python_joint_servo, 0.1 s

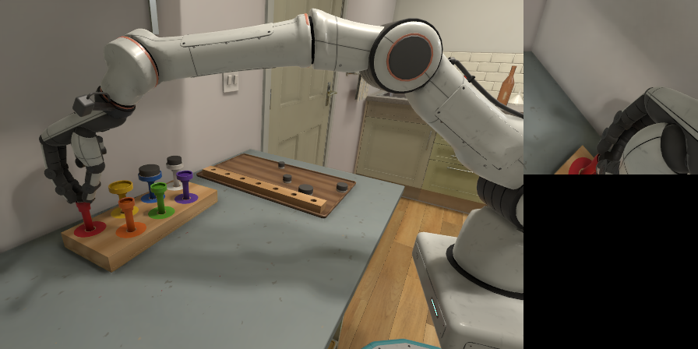R joints -13 46 53 -22 49 2, 882 185 977, 6 1 -100, 100 5 6, 6, tips 21 54 176, 34 80 177, 9 81 177, -14 61 80, -31 59 73. Torso joints 442. Base. Camera 405 593 1248, 24 -89 -39, -96 -27 3
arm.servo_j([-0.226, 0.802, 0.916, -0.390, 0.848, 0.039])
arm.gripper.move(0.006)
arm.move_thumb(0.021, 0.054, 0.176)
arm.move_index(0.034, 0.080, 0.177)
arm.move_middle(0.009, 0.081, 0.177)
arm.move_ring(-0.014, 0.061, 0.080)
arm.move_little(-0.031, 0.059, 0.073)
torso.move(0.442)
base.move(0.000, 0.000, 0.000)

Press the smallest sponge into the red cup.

arm.servo_j([-0.226, 0.827, 0.948, -0.382, 0.815, 0.056])
arm.gripper.move(0.000)
arm.move_thumb(0.025, 0.085, 0.164)
arm.move_index(0.031, 0.067, 0.172)
arm.move_middle(0.008, 0.067, 0.170)
arm.move_ring(-0.015, 0.062, 0.079)
arm.move_little(-0.030, 0.059, 0.073)
torso.move(0.440)
